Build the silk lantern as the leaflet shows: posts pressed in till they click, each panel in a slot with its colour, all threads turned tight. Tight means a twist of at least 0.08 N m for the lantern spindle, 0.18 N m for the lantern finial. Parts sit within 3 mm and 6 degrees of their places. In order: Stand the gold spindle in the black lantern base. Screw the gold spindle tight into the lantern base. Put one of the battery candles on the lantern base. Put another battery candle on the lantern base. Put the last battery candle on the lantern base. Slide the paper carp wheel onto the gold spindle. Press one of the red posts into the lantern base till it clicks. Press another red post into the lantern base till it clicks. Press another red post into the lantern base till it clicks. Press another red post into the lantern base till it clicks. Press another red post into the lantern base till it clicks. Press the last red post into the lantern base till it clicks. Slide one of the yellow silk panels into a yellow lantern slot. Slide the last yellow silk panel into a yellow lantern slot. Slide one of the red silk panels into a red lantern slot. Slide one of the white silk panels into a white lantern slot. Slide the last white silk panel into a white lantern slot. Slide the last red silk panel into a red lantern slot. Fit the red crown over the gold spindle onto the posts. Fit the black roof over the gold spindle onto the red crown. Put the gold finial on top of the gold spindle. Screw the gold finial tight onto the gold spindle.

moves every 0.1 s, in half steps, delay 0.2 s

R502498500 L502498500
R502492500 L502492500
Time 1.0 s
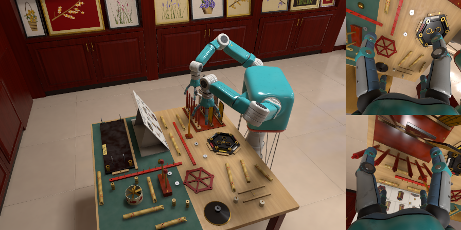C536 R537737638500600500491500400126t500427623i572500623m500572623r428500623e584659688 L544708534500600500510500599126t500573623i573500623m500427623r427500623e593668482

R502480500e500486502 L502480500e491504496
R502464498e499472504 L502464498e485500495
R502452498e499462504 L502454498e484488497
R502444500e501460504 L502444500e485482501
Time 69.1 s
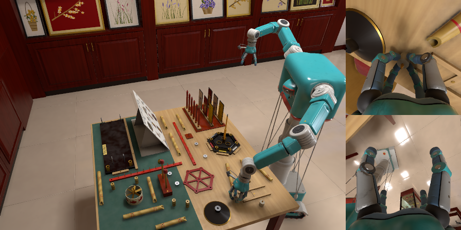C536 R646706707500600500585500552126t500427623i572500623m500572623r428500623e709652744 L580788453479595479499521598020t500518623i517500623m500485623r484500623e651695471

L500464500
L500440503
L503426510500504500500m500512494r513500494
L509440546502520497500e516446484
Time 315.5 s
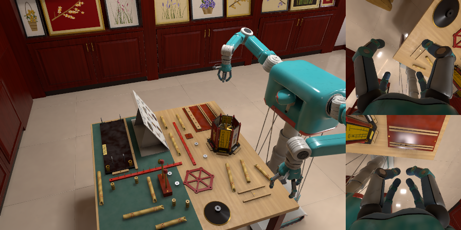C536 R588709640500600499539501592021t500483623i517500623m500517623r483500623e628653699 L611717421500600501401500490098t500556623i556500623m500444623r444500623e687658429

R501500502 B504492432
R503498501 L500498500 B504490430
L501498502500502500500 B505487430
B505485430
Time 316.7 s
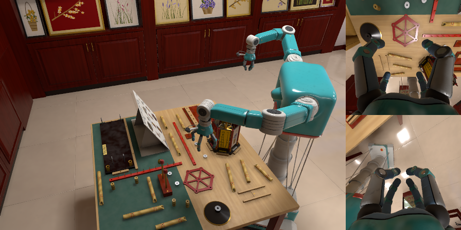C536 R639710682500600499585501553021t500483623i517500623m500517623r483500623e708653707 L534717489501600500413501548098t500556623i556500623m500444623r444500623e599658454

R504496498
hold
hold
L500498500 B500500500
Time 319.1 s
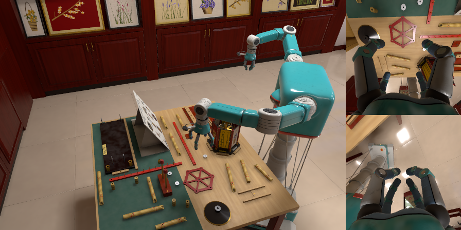C536 R640709683500600500585501552021t500483623i517500623m500517623r483500623e709653707 L533717490500600501413500549098t500556623i556500623m500444623r444500623e597658454

L502528501
L503558499
L503586497
L503602497
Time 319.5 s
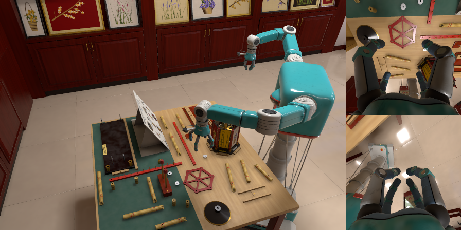C536 R640709683500600500585501552021t500483623i517500623m500517623r483500623e709653707 L533724490500600501413500549098t500556623i556500623m500444623r444500623e596661454

L501608498
L501610498
L503610499
L503610497499500502500
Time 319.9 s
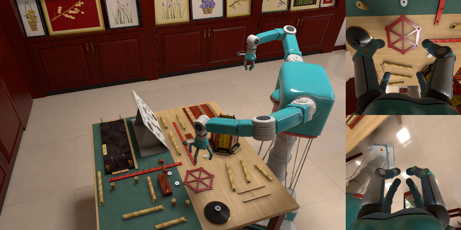C536 R640709683500600500585501552021t500483623i517500623m500517623r483500623e709653707 L533744490501600501413500549098t500556623i556500623m500444623r444500623e594668455

L503606497e483548521
R500498500 L503594497
L503576499
L503552499
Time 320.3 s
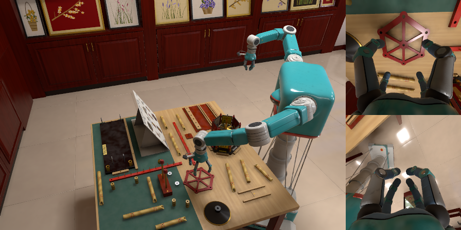C536 R639709683500600500585501552021t500483623i517500623m500517623r483500623e708653707 L534771489500600501413500549098t500556623i556500623m500444623r444500623e590681459

L500526500
L500508500
hold
hold
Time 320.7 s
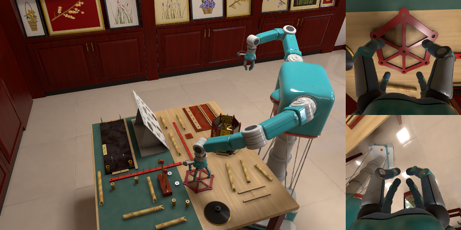C536 R639709683500600500585501552021t500483623i517500623m500517623r483500623e708653707 L534779489500600501413500549098t500556623i556500623m500444623r444500623e589686461

hold
hold
hold
L500516500
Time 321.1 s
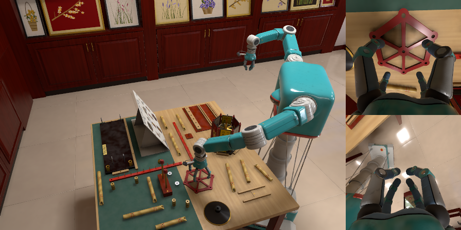C536 R639709683500600500585501552021t500483623i517500623m500517623r483500623e708653707 L534779489500600501413500549098t500556623i556500623m500444623r444500623e589686461

L499536502
L501548503
L500546500
L501534498
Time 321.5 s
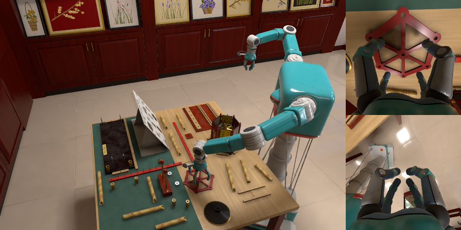C536 R639709683500600500585501552021t500483623i517500623m500517623r483500623e708653707 L533786490500600501413500549098t500556623i556500623m500444623r444500623e588691464

L503520499
L502510501
hold
hold
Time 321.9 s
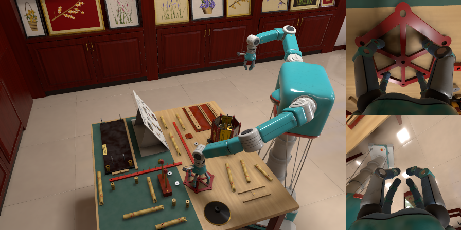C536 R639709683500600500585501552021t500483623i517500623m500517623r483500623e708653707 L534792490500600501413500549098t500556623i556500623m500444623r444500623e588696466

Lt500495500i495500500m500505500r504500500
Lt500494500i494500500r505500500
Li494500500m500505500
Li494500500m500505500r505500500
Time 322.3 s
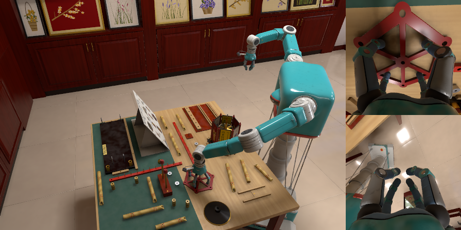C536 R639709683500600500585501552021t500483623i517500623m500517623r483500623e708653707 L533792490500600501413500549091t500552623i553500623m500447623r447500623e588696466

Li494500500m500505500r505500500
Lt500499500i494500500m500505500r505500500
Lt500498500i495500500m500505500r505500500
Lt500497500i495500500m500505500r505500500
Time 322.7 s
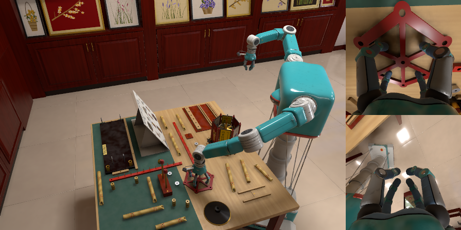C536 R639709683500600500585501552021t500483623i517500623m500517623r483500623e709653707 L533792490500600501413500549084t500550623i546500623m500452623r452500623e588696466

Lt500496500i495500500m500505500r505500500
Lt500496500i495500500m500505500r505500500
Lt500495500i495500500m500505500r505500500
Lt500495500i495500500m500505500r505500500
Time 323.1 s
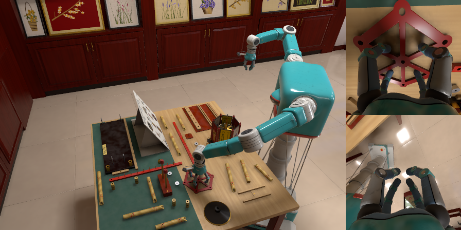C536 R639709683500600500585501552021t500483623i517500623m500517623r483500623e709653707 L533792490500600501413500549076t500546623i541500623m500457623r456500623e588695466

Lt500495500i495500500m500505500r505500500
Lt500495500i495500500m500505500r505500500
Lt500495500i495500500m500505500r505500500
Lt500495500i495500500m500505500r505500500
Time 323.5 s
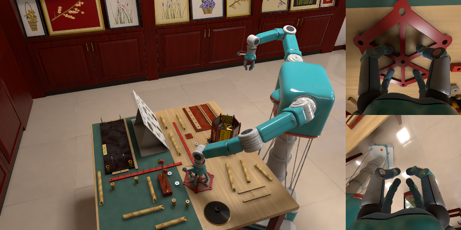C536 R639709683500600500585501552021t500483623i517500623m500517623r483500623e709653707 L533792490500600501413500549068t500542623i537500623m500461623r459500623e588695466

Lt500495500i495500500m500505500r505500500
Lt500495500i495500500m500505500r505500500
Lt500495500i494500500m500506500r506500500
Lt500494499
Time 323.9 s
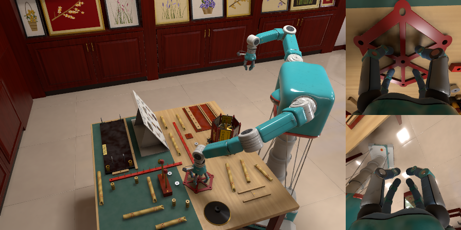C536 R640709683500600500585501552021t500483623i517500623m500517623r483500623e709653707 L533792490500600501413500548064t500539624i536500624m500462624r460500624e588695466

Li493500499
Lt500494499m500507499r506500499
Li493500499
hold
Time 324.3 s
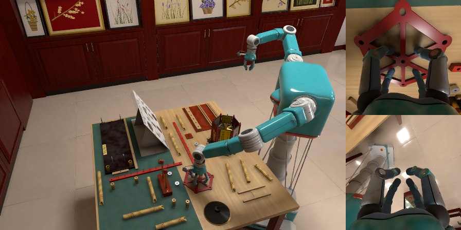C536 R640709683500600500585501552021t500483623i517500623m500517623r483500623e709653707 L533791490500600501413500548062t500537623i535500624m500462624r460500624e588695466

Lt500494500i493500499
Lr506500499
hold
L502500501500500500500t500493499i493500499m500502499r502500499
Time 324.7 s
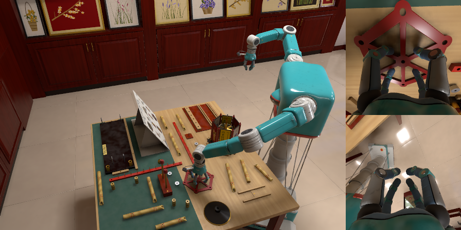C536 R640709683500600500585501552021t500483623i517500623m500517623r483500623e709653707 L533792490500600501413500548061t500536624i534500624m500462624r460500624e588695466

Lt500493499
Lt500493499r501500499
Lt500493499i498500499m500501499r501500499
Lt500493499r501500500
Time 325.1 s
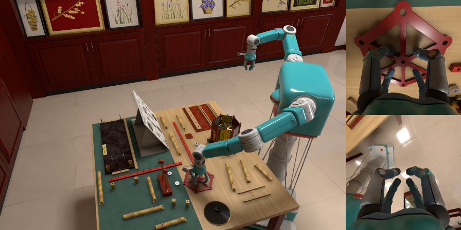C536 R640709683500600500585501552021t500483623i517500623m500517623r483500623e709653707 L533792490500600500412500548059t500534624i534500624m500461624r459500623e588695466

Lt500492499m500501500r501500500
Li499500500m500501500
Lt500492499r501500500
hold
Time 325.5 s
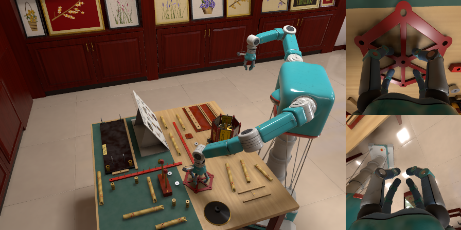C536 R640709683500600500585501552021t500483623i517500623m500517623r483500623e709653707 L533792490500600501412500548058t500532624i534500624m500461623r458500623e588695466

Lt500492499
Lt500491499
hold
Lt500490498
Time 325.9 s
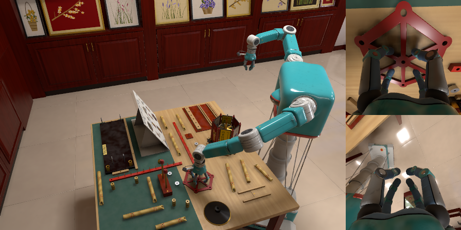C536 R640709683500600500585501552021t500483623i517500623m500517623r483500623e709653707 L533792490500600501412499548057t500531625i535500624m500461623r458500623e588695466

Lt500490498
L503500497t500490498
Lt500490498
Lt500490498r501500500
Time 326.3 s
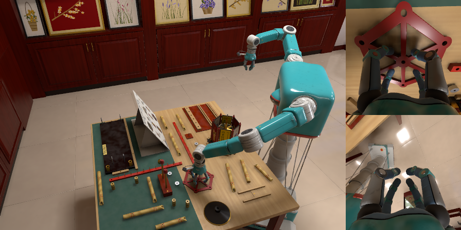C536 R640709683500600500585501552021t500483623i517500623m500517623r483500623e709653707 L533791490500600501412499548055t500530625i535500624m500461623r458500623e588695466

Lt500490498
Lt500489498
hold
Lt500489498
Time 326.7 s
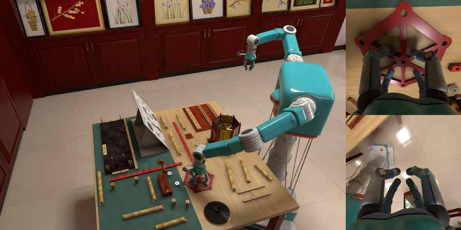C536 R640709683500600500585501552021t500483623i517500623m500517623r483500623e709653707 L533791490500600501413499548054t500528625i534500624m500461623r458500623e588695466

Lt500488498r501500500
hold
Lt500487497
L503502497t500486497
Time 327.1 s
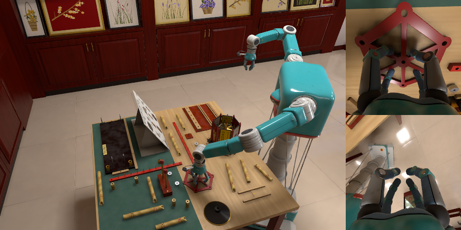C536 R640709683500600500585501552021t500483623i517500623m500517623r483500623e709653707 L533791490499600501413499548053t500527626i534500624m500461623r458500624e588695466

Lr501500500
Lt500486497
Lt500485497r501500500
L503502497
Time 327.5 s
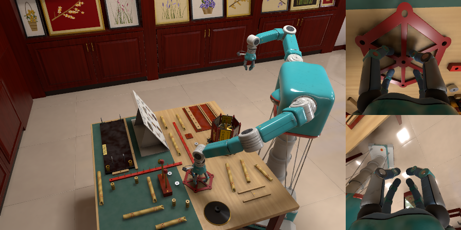C536 R640709683500600499585501552021t500483623i517500623m500517623r483500623e709653707 L533791490499600501413499548051t500525627i534500624m500461623r457500624e588695466

L506492496t500484496r500500499
L506476500t500483496
L508446518500502500500t500484496
L517424537500506500500t500484496
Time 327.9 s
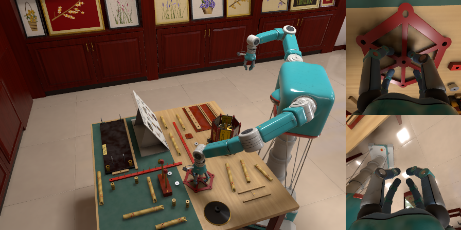C536 R639709683500600500585500552021t500483623i517500623m500517623r483500623e709653707 L534789490500600501413500549046t500521628i534500624m500461623r456500623e588693465

L525410551500508500500t500486495i497500499m500502500r502500500
L528408559500508500500t500482493i491500498m500508499r508500500
L529406561500510500500t500479490i485500496m500514497r514500498
L529406561501510498500t500477489i483500495m500517496r517500498
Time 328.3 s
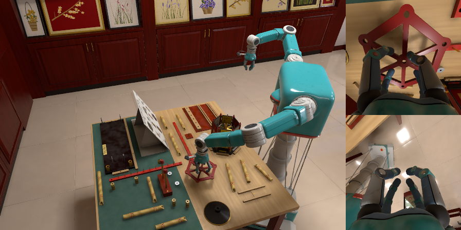C536 R639709683500600500585501552021t500483623i517500623m500517623r483500623e709653707 L538771500499600501415499553045t500519628i534500624m500461623r456500623e589681461

L528406563501510498500
L528408563500510500500e497452514
L528408563500510500500e498452514
L529408561503510499500e498456516
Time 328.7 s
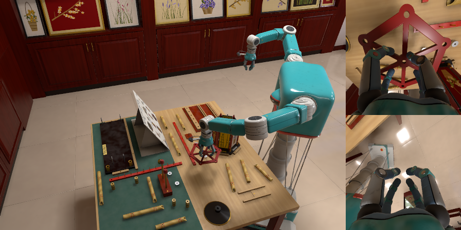C536 R639710683500600500585500552021t500483623i517500623m500517623r483500623e708653707 L544752514499600500420499560044t500518628i534500623m500461623r456500623e589670462

L535410564502510501500
L545416565500512500500
L557428568500514500500
L567440570500516500500
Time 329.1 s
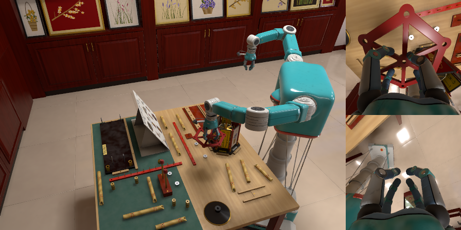C536 R639709683500600500585500552021t500483623i517500623m500517623r483500623e709653707 L552733527499600501425498566044t500518628i534500623m500461623r456500623e589661466

L576454567500516500500
L587468563502516501500
L594482561503516499500
L597492558501516498500e490482541
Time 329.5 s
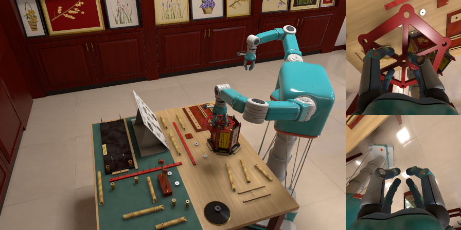C536 R639710683500600500585500552021t500483623i517500623m500517623r483500623e709653707 L568723542498600501433498575044t500518628i534500623m500461623r456500623e587655472

L596496556500516500500
L591496552500516500500
L571496539500512500500
L546498525500508500500
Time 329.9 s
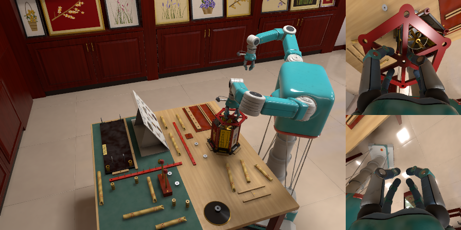C536 R640710683500600500585501552021t500483623i517500623m500517623r483500623e709653707 L589722554498600502443498582044t500518628i534500623m500461623r456500623e585652482

L522498511
L507498503
hold
hold
